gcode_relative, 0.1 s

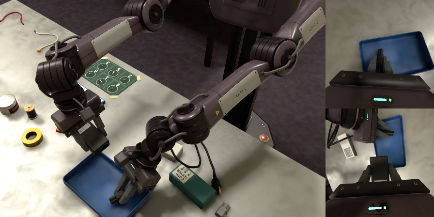R 701 -191 128, -5 23 -97, 95 -29 -11, 48. L 757 -80 27, 50 -28 -82, -47 -88 2, 17. Camera 1049 193 780, -59 -32 -74, -47 88 0

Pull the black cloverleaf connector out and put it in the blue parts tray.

T1 G91 G1 X0.0 Y0.0 Z0.0 A0.0 B0.0 C0.0 S37.8
T2 G91 G1 X-0.1 Y0.1 Z-2.2 A0.0 B0.0 C0.0 S0.3
